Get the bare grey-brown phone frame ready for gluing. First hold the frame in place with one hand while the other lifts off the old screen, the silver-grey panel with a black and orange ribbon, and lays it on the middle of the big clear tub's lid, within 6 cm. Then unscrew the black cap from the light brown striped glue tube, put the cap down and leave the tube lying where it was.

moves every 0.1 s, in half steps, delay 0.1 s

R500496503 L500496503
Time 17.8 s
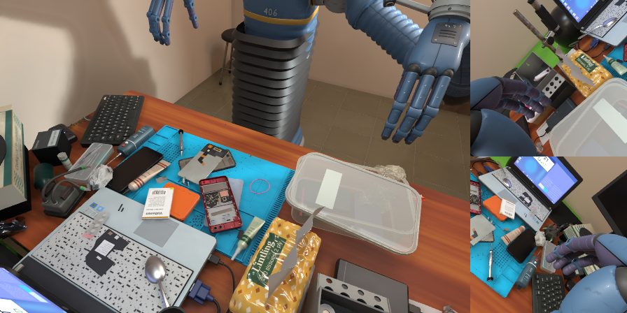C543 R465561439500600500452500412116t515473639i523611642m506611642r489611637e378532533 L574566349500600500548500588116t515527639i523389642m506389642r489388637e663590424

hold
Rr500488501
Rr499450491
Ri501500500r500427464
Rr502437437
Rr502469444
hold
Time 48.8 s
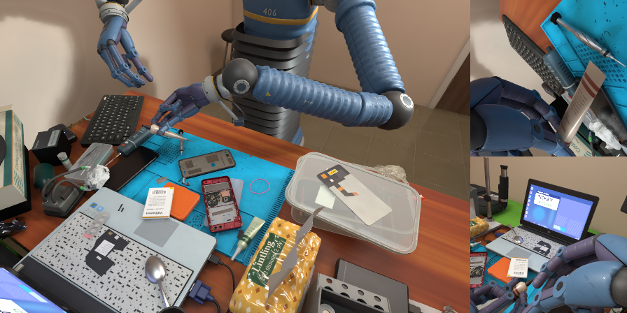C543 R445576400550582473465490407024t515522645i523561642m506561642r491531571e371540548 L455600382429530437556471423021t515475645i523438642m507440641r491464558e619607415

R511504500503506497500 L513494526467506514500
R511502500504506499500 L513492526465508516500
R511502500504504499500 L514494527465508516500
R511502500501504499500 L513494526467506514500
R508502500501504499500 L512494525467506514500
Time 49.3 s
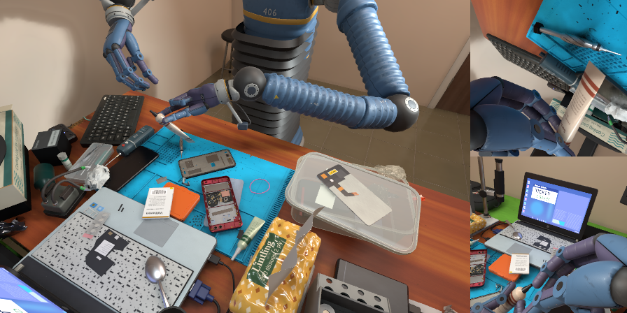C543 R448578400550582473460494408024t515522645i523561642m506561642r491531571e372540545 L458597388422500437557456431021t515475645i523438642m507440641r491464558e627612419

R507500502 L512494525467506514500
R507500502503502500500e503496492 L512494522468506513500t500491500m499502500
Re503498492 L509494519474506510500
R504498502501502499500 L508494514481504509500
hold
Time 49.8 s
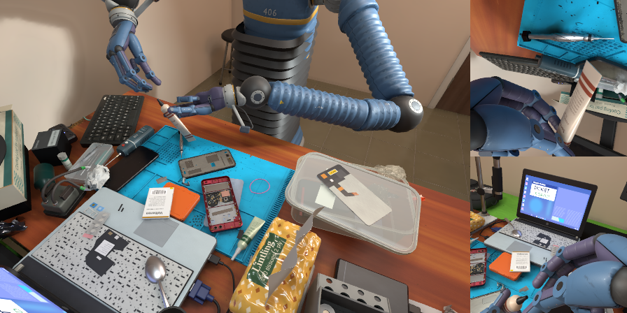C543 R449579400550582473458496409024t515522645i523561642m506561642r491531571e372540544 L461595394421474445559444442021t515475645i523438642m506440642r491464558e634615423

hold
hold
R501496501 L500496503
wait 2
R500496503
R497498503 L499496501
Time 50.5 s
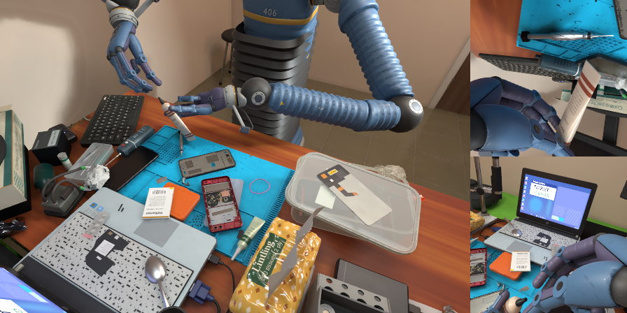C543 R450579400551582473458496410024t515522645i523561642m506561642r491531571e372540544 L461595395421473445560444442021t515475645i523438642m506440642r491464558e635616423

hold
hold
L500496503
hold
R507502496501500501500
R515512489507496502500
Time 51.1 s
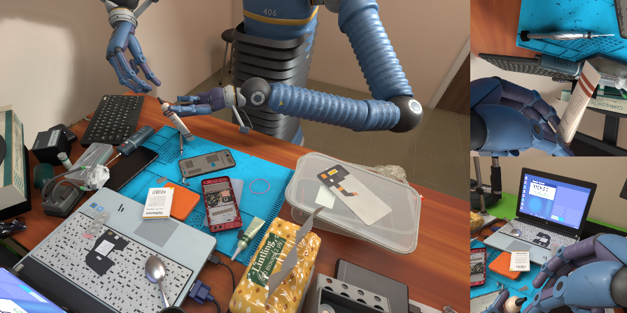C543 R449579400550582473458497410024t515522645i523561642m506561642r491531571e372540544 L460595395421473445559444442021t515475645i523438642m506440642r491464558e634616423

R520522484508494500500
R519522485506496500500e513504469
R516520491504498502500
R514516495 L501496504497500500500
R511512498500500500500
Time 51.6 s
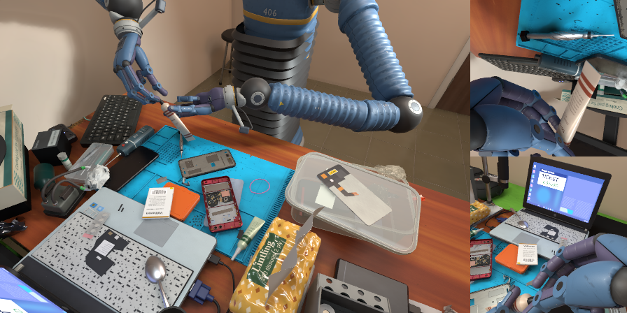C543 R454586396550584480461501408024t515522645i523561642m506561642r491531571e375540537 L460595395421472445559444442021t515475645i523438642m506440642r491464558e634616423

L501496501500500500500
R501498501
R500498503t500501500i500498500m500498500
Rt500505500i500495500m500495500
Ri500495500m500495500
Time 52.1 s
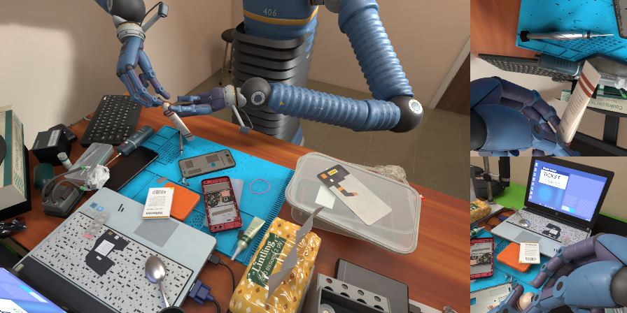C543 R454587396551584479460501408021t515523645i524559642m506559642r491531571e375541537 L460595395421472445559444442021t515475645i523438642m506440642r491464558e634616423

Rt500505500i500495500m500495500
Rt500504500i500495500m500495500
Rt500504500i500495500m500495500
Ri500495500m500495500
Rt500498500i500495500m500500499
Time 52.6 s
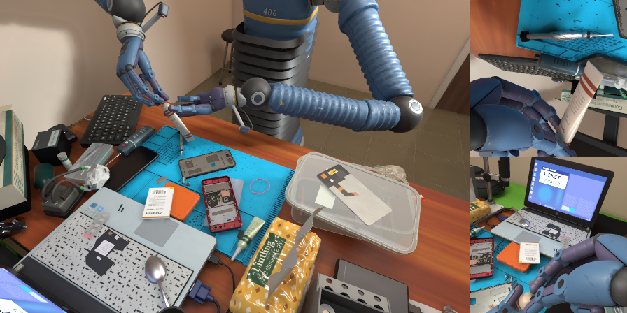C543 R454587396551584479460501408008t515529645i524552642m506553643r491531571e375541537 L460595395421472445559444442021t515475645i523438642m506440642r491464558e634616423

Ri500495500
Rt500500499i500499500m500497499
Rt500506500i499499499m500495499r500500498
Rt500505500r500500496
hold
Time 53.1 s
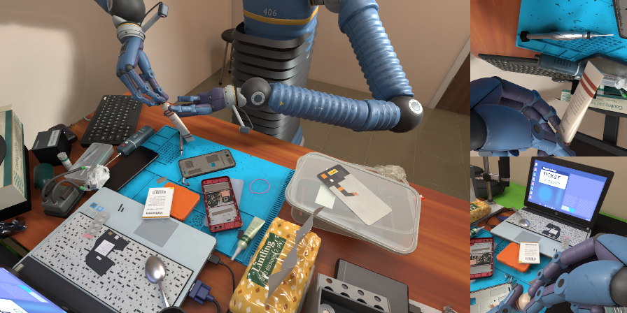C543 R454587396551584479460501408006t515529644i523549642m507552643r491531570e375541537 L460595395421472445559444442021t515475645i523438642m506440642r491464558e634616423

Ri500498499r500500496
Rt500503500m500496498r500501497
Rr500501497
Rr500501498
Rr500501498
hold
Lt500493500i500506498m500501500
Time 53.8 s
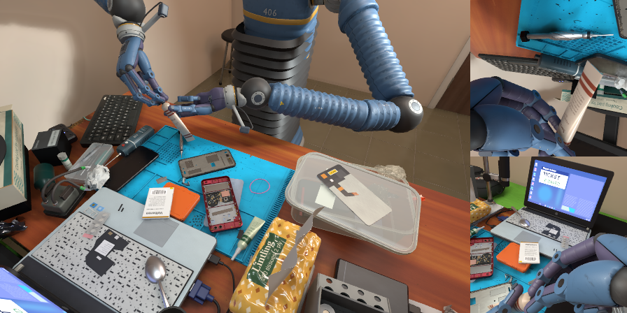C543 R454587396551584479460501408005t515530644i524548642m507551642r491533563e375541537 L460595395421472445559444442021t515475645i523438642m506440642r491464558e634616423

Lt500498500i500502499
Lt500501500i500499500m500499500
hold
Lt500501500i499499500m500499500
Lt500501500m500498500
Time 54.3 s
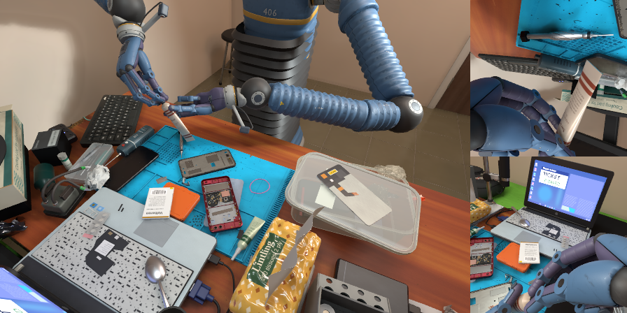C543 R454587396551584479460501408005t515530644i524548642m507551642r491533563e375541537 L460595395421472445559444442024t514477645i524437642m506439642r491464558e634616423

Lt500503500i500497500m500496500
Lt500509500i500493500m500492500r500502504
Lt500510500i501491500m500492500r500503507
Li500495500r500504508
Lr500501507
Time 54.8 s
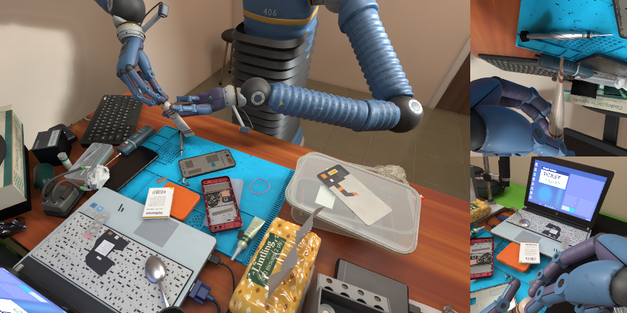C543 R454587396551584479460501408004t515530644i523547642m507551642r491533563e375541537 L460595395421472445559444442043t514487645i524428643m506430642r491468564e634616423

Li500502500m501500500r500501505
R501496501504506499500 L500498503r500500504
R501496501522536491500 L500500500
R503494500542568483500e529464449 L500500497
R506492497552586479500 L500500497
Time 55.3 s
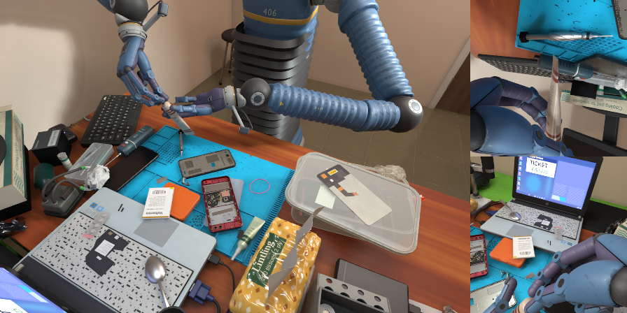C543 R454587396551583480440518422004t515530644i523547642m507551642r491533563e378538532 L460595394421472445559444442043t514488645i524430643m507429642r491468570e634615423

R506492497555590479500t499504499m499495498e550452424 L500500497
R503494497555590479500t499505500r500501499e553460424 L500502497
R501492499555588479500r500501498 L500500497
R500496500556588478500t500506500m500495498 L499502499
R500494500553582481500m500494498r500501498e552494433 L497500497
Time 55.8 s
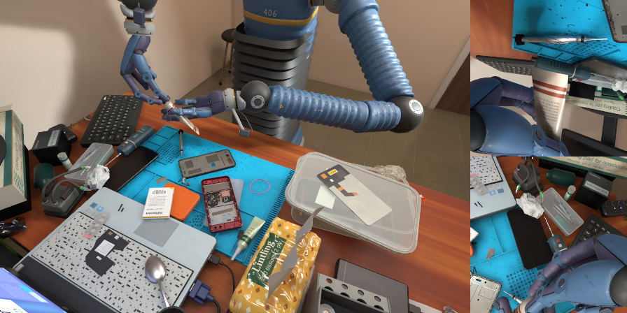C543 R455587395551583479415552497003t515531645i523547642m506550642r491534561e387529518 L460596393421472445560444442043t514488645i524430643m507430642r491468570e634615422

R501494501533552489500 Lt501499500
R501492501513520496500 L500498503
Rt500504500m500494497
Rt500503500i500499500r500499501 Lt500498499
Rr500499502 Lt500501499i500502500m500501500
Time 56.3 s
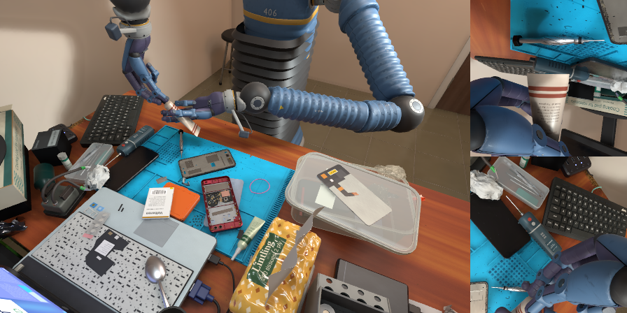C543 R455586395551584480423554534004t515531644i524548642m506551643r491535560e394528510 L460597392421472445559444442044t515488644i524430643m507430642r491468570e634615422

Lt500501500i500505500m500505500
Li500506500
R500496503 L500496503i500506500m500505500
Li500506500m500505500
Li500506500m500505500
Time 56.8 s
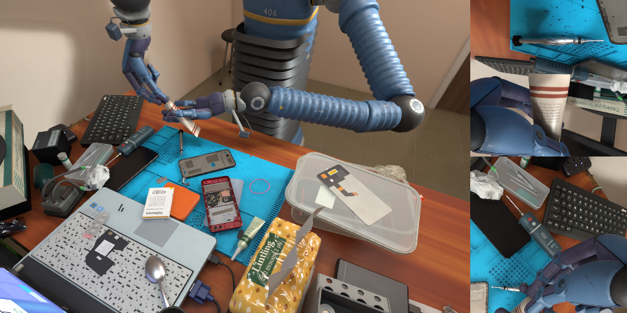C543 R455586395550584480423554534004t515530644i524547642m506551643r491534562e394528509 L460597392421472445559444442039t515490644i524436643m507435642r491468570e634614422

Li500506500m500505500
Li500506500m500505500
Li500506500m500505500
Li500506500m500505500
Li500506500m500505500
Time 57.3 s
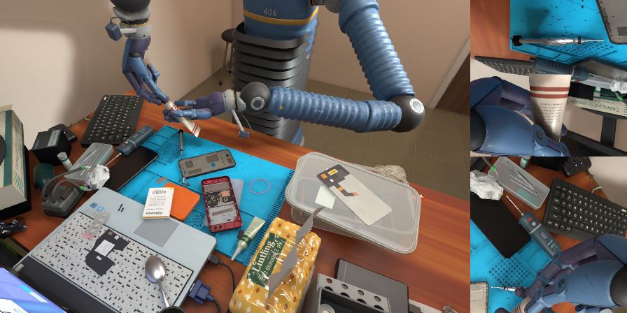C543 R455586395551584480423554534004t515530644i524547642m506551643r491534562e394528509 L460597392421472445559444442029t515490644i524447643m507444642r491468570e634614422

Li500506500m500505500
Li500506500m500505500
Lt500498500i500501499m500501499
Lt500494501i499501498m499502498r500500498
Lr500500496
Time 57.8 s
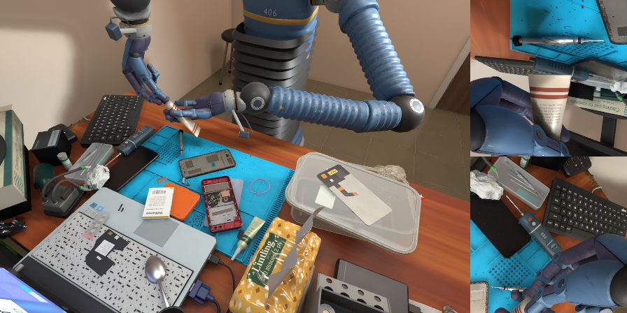C543 R455586395551584480423554534004t515530644i524547642m506551643r491534562e394528509 L460597392421472445559444442024t515489644i524453642m507447643r491468570e634614422

Li500502500m499503499
Li500501500m500504498r500499496
Lr500499496
Lt500497500i500501500m500505498
Li500501500r500499497
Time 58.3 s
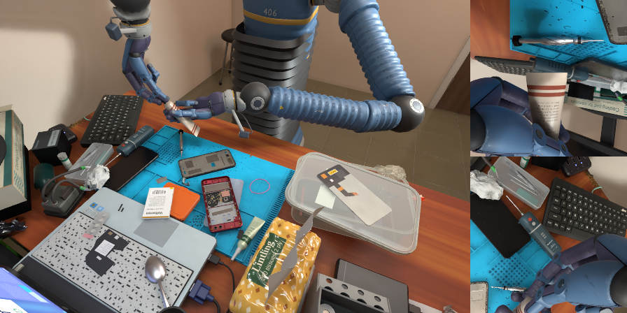C543 R455586395551584480423554534004t515530644i524547642m506551643r491534562e394528509 L460597392421472445559444442020t515486645i523454641m506447642r491467564e634614422

Lt500496500
L499498501496504504500i500501499m500505498r500499498
L496498498491508508500t500495500r500499498
L494498497488510511500t500494500i500501499
L493498495487510509500i500502500m499505498r500499498
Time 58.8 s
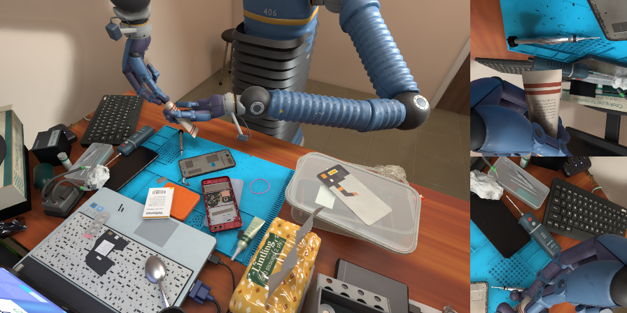C543 R455586395550584480423554534005t515529645i524547642m506551643r491534562e394528509 L459597392420466451559444443016t515483645i523456640m507449642r491466560e636607419

L493496495487508509500t500495500m499506498
L496496496490508510500t500497500i500502501
L494498497490508510500m500504499r500500501e483384455
L499496496490508507500t500498500i500502500m500504499r500501502
Lt500497500i500502500m500503500
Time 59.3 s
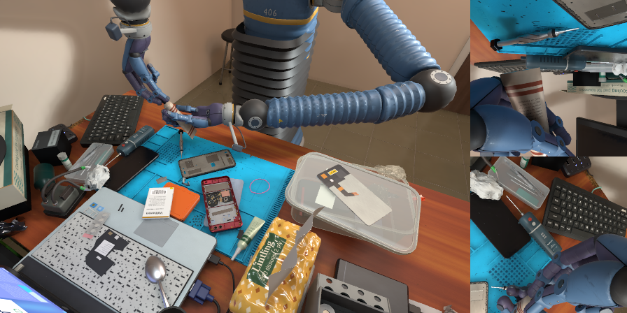C543 R455586395550584480423554534005t515529645i524547642m506551643r491534562e394528509 L458597390420455460560443444010t515480645i523458641m506453641r491465559e635587411

L500496503m500503500r500501502
Lt500497500i500502500m500503499
Lt500497500m500503499
Lt500497500m500503499
Lt500497500m500503499
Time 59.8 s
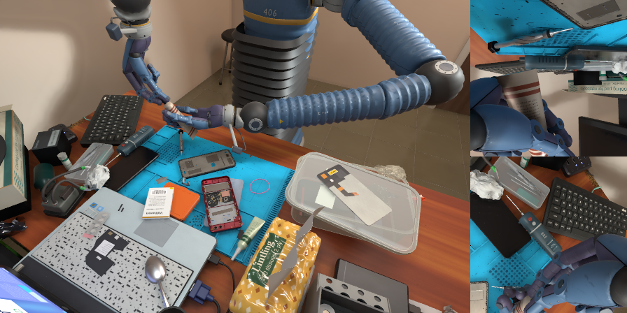C543 R455586395550584480423554534005t515529645i524547642m506551643r491534562e394528509 L458597390420454462560443444005t515478645i523461641m506455642r491466562e634580409

L495498507m500503499
Lt500497500
Rt501506499 Lt500496500m500503499
Rt501507500 L500496506t500495500
Rt501508500m499493497 Lt500494500i499501500m500503499r500499499
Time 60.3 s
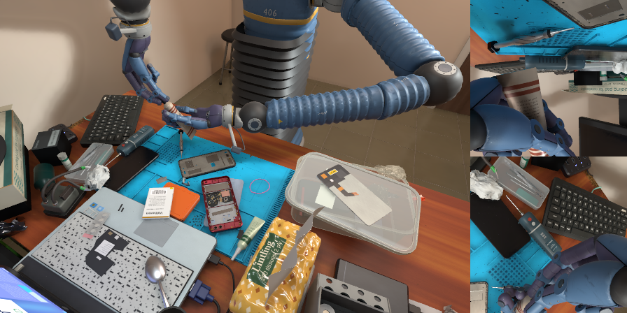C543 R455586395550584480423554534005t515529644i524547642m506551643r491534562e394528509 L458597390420454462560443444002t516477645i523461641m506457641r491466562e634581409

Rr500500499 Lr500499498
Lt499497500i500496500m500498499r500500499
Rr500501498 Lt499504500i503485502m501486501r500502505
Rm500492496 Lt499509500i503475502m500480501r500502507
Lt499510499i501479500m499478501r500501507
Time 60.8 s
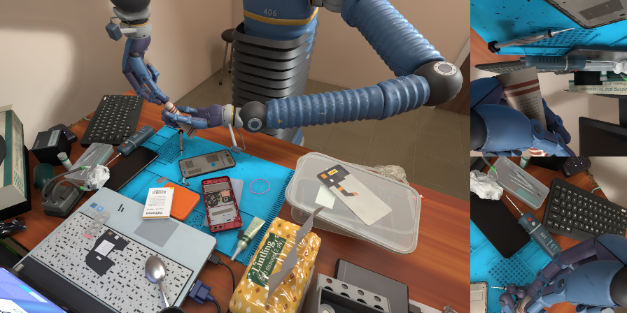C543 R455586395550584480423554534004t515530645i524547642m506551643r491535560e394528509 L458597390420454462560443444011t516477645i524453642m507450642r491467563e634581409

Rt499504500m500494497 Lt499508499i499485499m499486500r500501506
Rt499504499r500499501 Li498493499
Rr500499502
Lt500502500
L500494506503500494500
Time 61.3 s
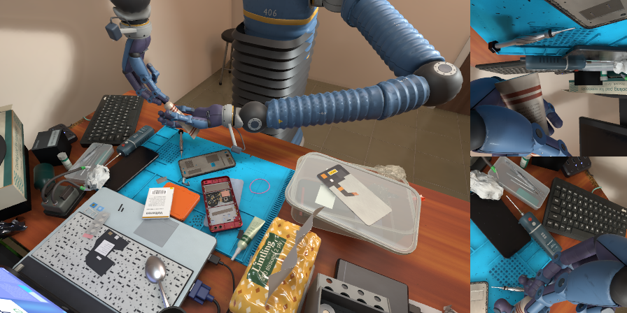C543 R455586395550584480423554534004t515530644i524548642m506551643r491534561e394528509 L458597391420454462560443444039t515487644i523433642m506432642r491469571e634581409

L502494509508498488500t500501500
L504492513512496481500t500499500
L504492519517496474500
L504490519518496470500t500498500
L504490519518496470500t500498500
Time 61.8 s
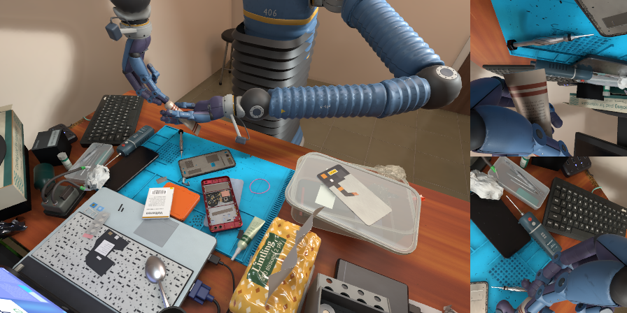C543 R455586395550584480423554534004t515531644i524548642m506551643r491534562e394528509 L459597392415472456551440439040t515488644i523432642m506432642r491469571e636585410

L502490517515496475500t500497500
L500490511511498482500
L498492510t499498500
L498494507503500497500
Rm500493497 L498498504
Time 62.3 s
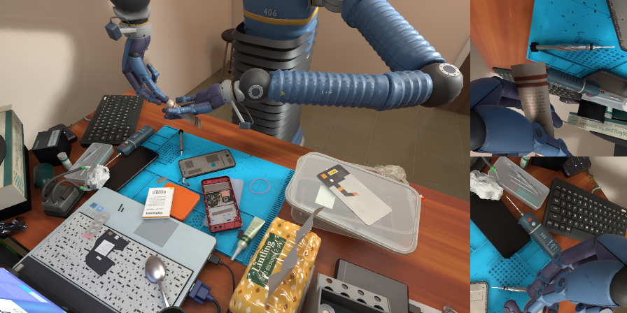C543 R455586395550584480423554534004t515531644i524547642m506552643r491534562e394528509 L459597395413492452542439433038t515485644i523432642m506432642r491469571e636583410

Rt499505500
Ri499498499m500492496r500500499
L500496506500496497500i500501500m500502500
Rt500506500r500501498 L502492514500486489500i500504500m500505500
Ri500499500 L505490520504476480500t499500500
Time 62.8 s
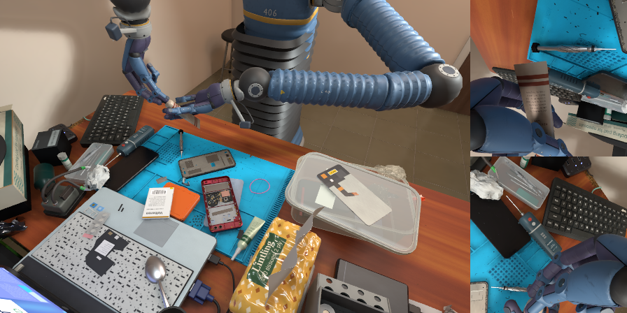C543 R455586395550584480423554534004t514530644i523547642m506552643r491534561e394528509 L459597395413494450543438434037t515485644i523433642m506433642r491469571e636583410

L506488519507470478500t499500500i500504500m500505500
L504488516505470479500i500499500m500505500
L502492511502482487500m500505500
L501494504502492496500t500499500m500505500
Lt501500500m500505500
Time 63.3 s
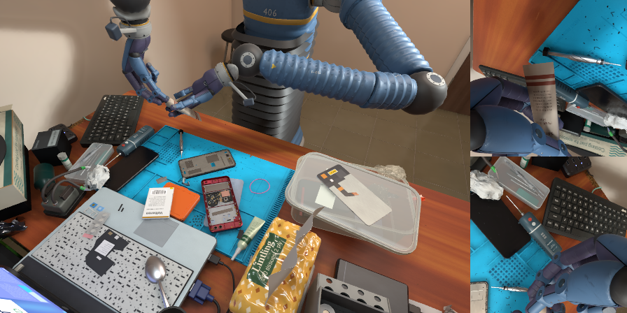C543 R455586395551584480423554534004t514531644i524547642m506551643r491535560e394528509 L461596397425508434545434440033t514486644i523435642m506441642r491469571e629589410

Rt501505500m500493497 Lm500505500
Rt501504500r500499501 Lm500505500
Rm500494497r500499502 Lt499500500m500505500
Lm500505500
Lt499496500i500501500m500501499r500500499
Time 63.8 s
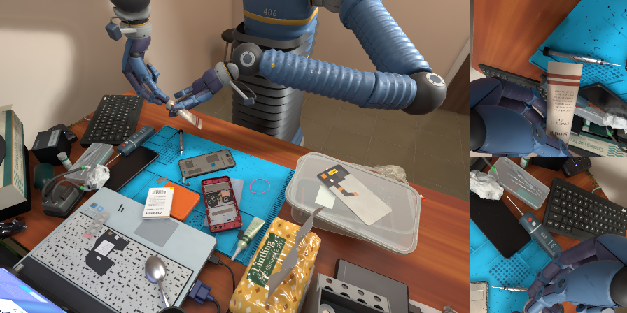C543 R455586395551584480423554534004t514530644i524547642m506551643r491534561e394528509 L461596397426509434546434440030t515487644i523434642m506448643r491469571e629589410

Rr500500501 Lt500492501i500503499m500501498r500500497
Lt501487501i500505499m500503497r500500496
Lt501490501m500505497r500500496
Li500504500m499508497r500499496
Lt500493500m499509496r500499496
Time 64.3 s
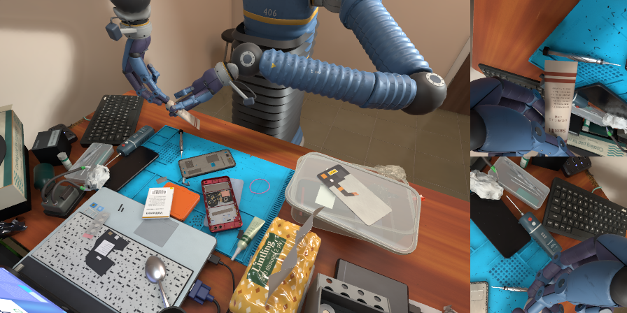C543 R455586395551584480423554534004t514530644i524547642m507551643r491534562e394528509 L461596397426508434546434440023t516481645i523439641m507447642r491468566e629589410

Lt500492500r500499496
Li500502499m500509496r500499497
L501498501t500491500r500499497
Lm500510496r500499497
hold
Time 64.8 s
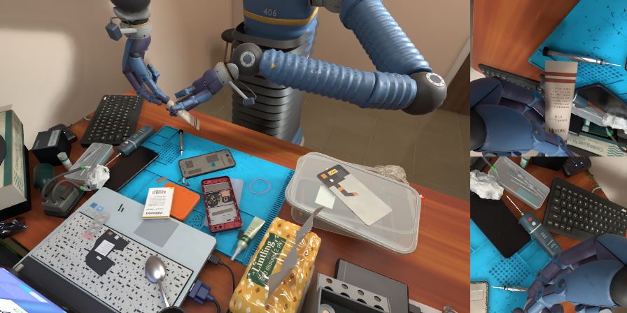C543 R455586395551584480423554534004t514530644i524547642m507551643r491534562e394528509 L461596397426509434546434440021t516481645i523442640m506447643r491467561e629589410

Rt501505500m499493497 Lr500499498
Rt502506500
Rt501503500i500499500m500497499 Lr500498499
Rt499500500i500501500m501500500 L500496503
Rt500499500m501501500
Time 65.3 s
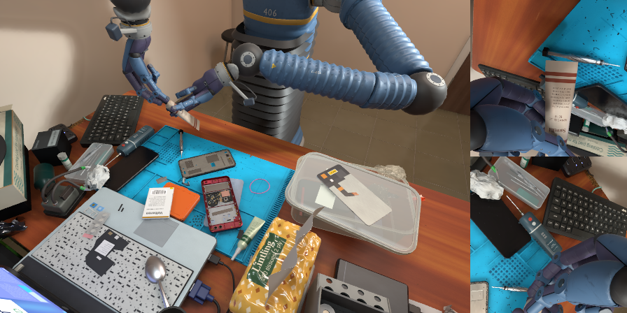C543 R455586395550584480423554534005t515529644i524547643m506551643r491534562e394528509 L461596397426509434546434440020t516480645i523442640m507448643r491465558e629589410

Rt500499500i500501500m500501500
Rt500499500i500501500m500502500
Rt500498500i500502500m500502500
Rt500495501i500506500m500506500r500500501
Rt500492500i500511500m500507499r500498504
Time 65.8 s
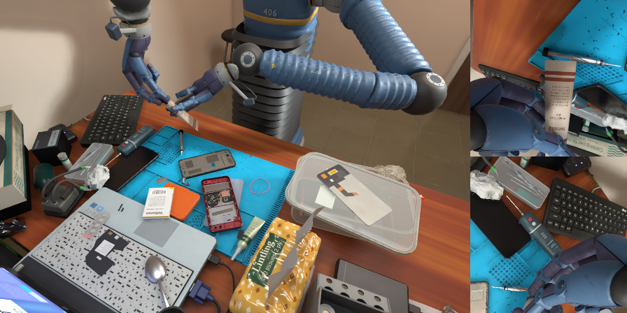C543 R455586395551584480423555534012t514525644i524551642m507554643r491534562e394528509 L462596397426509434546434440020t516480645i523442640m507447643r491464558e629589410

Rt501493500r500498506
Rt500497500r500498506
Rt500501500r500499504
Rt500503500
Rt500503500r500500501 L500498500494504503500
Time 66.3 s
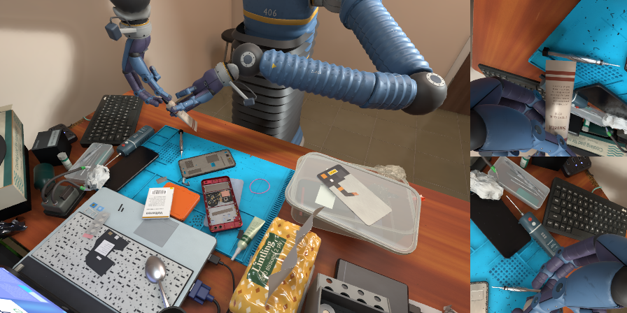C543 R455586395551584480423555534025t515520645i524560643m507560642r491531569e394528509 L462596397426508434546434440020t517480645i523442640m507448643r491464558e629589410

Rr500500501 L499498496486510505500
L499500493479514506500
L498500489476518509500
L498500486471520510500
L498500486471520510500
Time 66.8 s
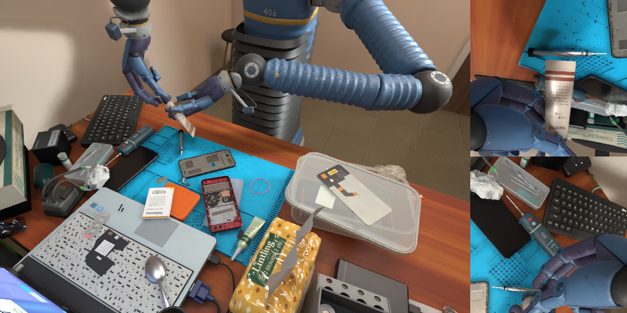C543 R455586395551584480423555534023t515522645i524560643m507560642r491531570e394528509 L461596394417491444543426448020t517480645i523442640m507448643r491464558e634588410

L496500490474518510500
Rt500501500 L496498490477514508500t498493501
L498496491484510506500
hold
hold
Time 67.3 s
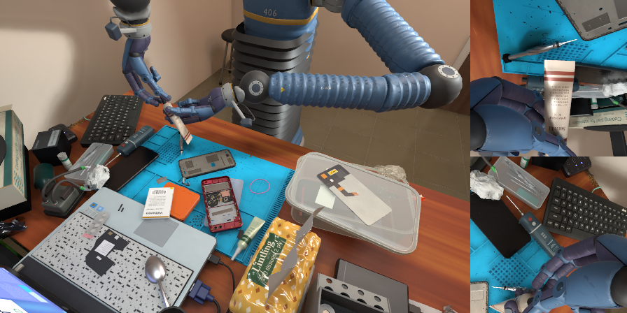C543 R455586395551584480423555534023t515522645i524560643m507560642r491531570e394528509 L460596392413477457543421456019t516479645i523442640m507448643r491464558e636584410

hold
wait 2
R497498503t500502500
Rt501502499
R498498504
hold
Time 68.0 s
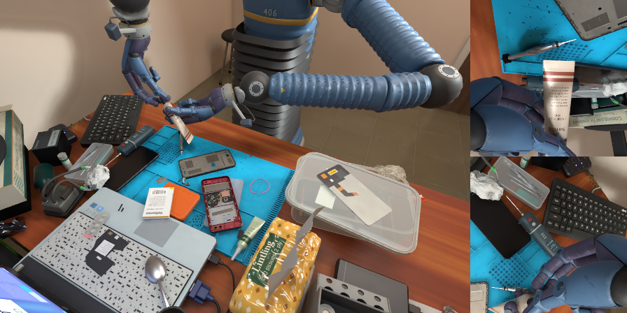C543 R455586395551584480423555534021t515524644i524560643m507560642r491531570e394528510 L460596392413477456543421456020t516480645i523442640m507448643r491464558e636584410

hold
R503498500503498497500t499498500
R504498496506494497500t499500500i500497500m500498500
Ri500494500m500495500 L500496503
Rt500501500
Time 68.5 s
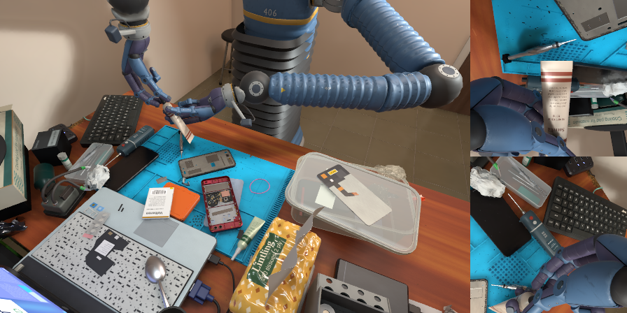C543 R456587394552584483423555534018t515525644i524557643m507558642r491531570e395529508 L460596392413477456543421456020t516480645i523442640m507448643r491464558e636584410

Ri500494500m500495500
Ri500494500m500495500
Ri500494500m500495500
Ri500494500m500494500
Ri500499499m500494500
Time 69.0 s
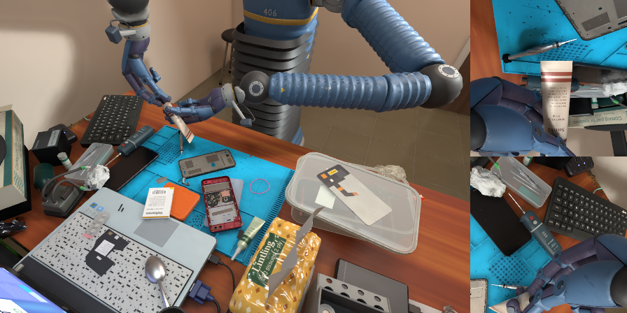C543 R455587394552584483423555534011t515525644i524550643m507551642r491531570e395529508 L460596392413477456543421456020t516480645i523442640m507448643r491464558e636584410

Ri499498499m500499500
Rt500505500i499497498m499499498r500500499
Rr500500496
Rt500506500i499496499
Rm500499500r500500496
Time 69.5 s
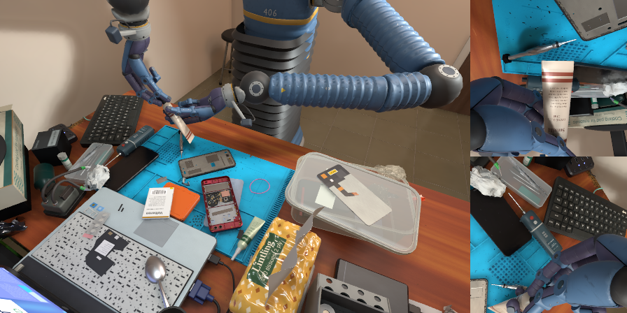C543 R455587394552584483423554534007t514526644i524548642m506548641r491531568e395529508 L460596392413477456543421456020t516480645i523442640m507448643r491464558e636584410

Rt501503500r500501497
hold
Rr500502498
Rt501503500i499496498
Rt501505500r500501499
Ri499495498m500498499r500501498
R500498503497494500500t501506500r500501497
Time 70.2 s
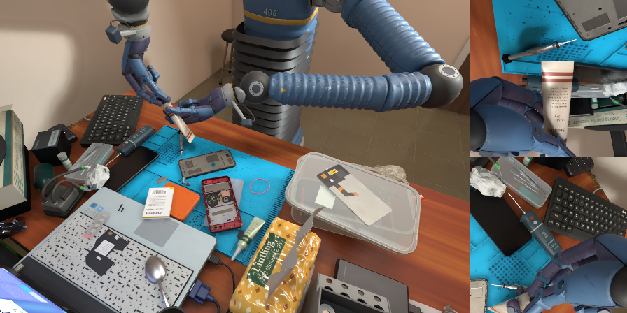C543 R455587394552584483423554534006t515527644i524548642m506548642r491534563e395529508 L460596392413477456543421456020t516480645i523442640m507448643r491464558e636584410

R501498504479464506500
R500498506457432512500m500498499e463508545
R500496506446414518500t500506500i498495498r500500499
R498494504443410518500t500507500i498494498r500501499 L498494504
R498500504443410518500t499508500m500498500r499501498e449544566 Lt501493500
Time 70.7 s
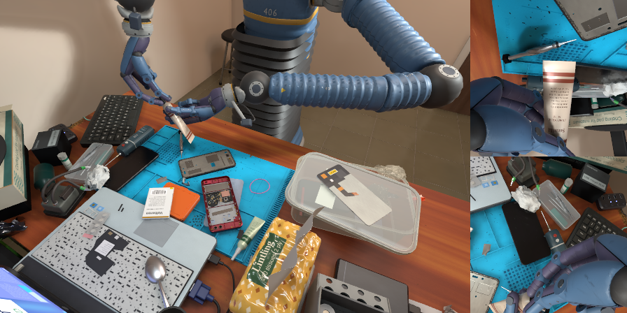C543 R456586395552584484416548475003t515528644i524548643m506546641r491534560e386532520 L460595392413477456543421456020t515480645i523442640m507447643r491464558e636584410

R498498504441410516500t500508499m500498499
R501498504441410516500t500508499i498493497m500497499e456558565
R500498506444414516500r500500499
R498496504451424515500e476542542
R498498504459436511500e485534528
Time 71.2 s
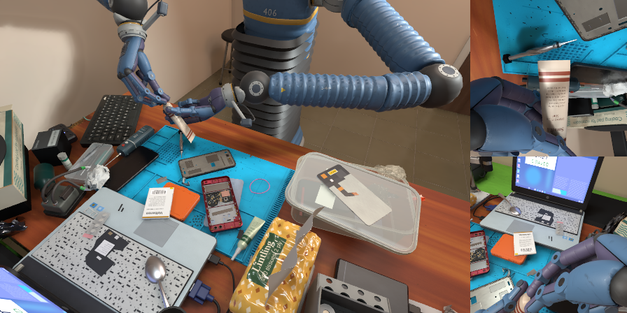C543 R455587395552584484456510411001t515531644i525547643m506547641r490535558e377541533 L460596393413477456542421456019t516480645i523442640m507448643r491464558e636584410

R499498501461442508500 L500496500
R499498501464444509500t500508500i497491497m500494498
R499500501467446509500
R499498501467448509500
R501496501467448509500
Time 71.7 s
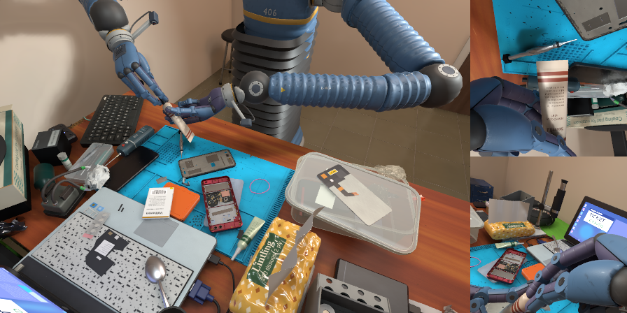C543 R455587395552584484515472405000t516533644i524545643m506546642r491535558e374558538 L460596392413477456542421456019t516479645i523442640m507447643r491464558e636584410

R501496501466446510500
R501498501464442509500e530594467
R500498503463438510500
R499498501457430512500
R500498500451420515500e558558424
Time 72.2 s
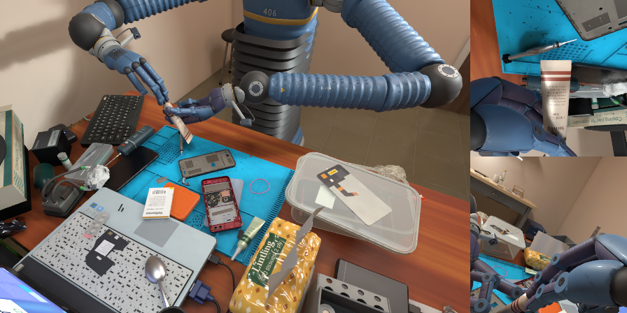C543 R455587395552584483557451434000t516533644i524545643m506546642r491535558e379576533 L460596392413477456543421456019t517479645i523442640m507448643r491464558e636584410

R500498500448414518500
R503496500446412518500e563504409
R503496500444412519500
R500496500451420518500 Lt499493500
R500496503471450513500
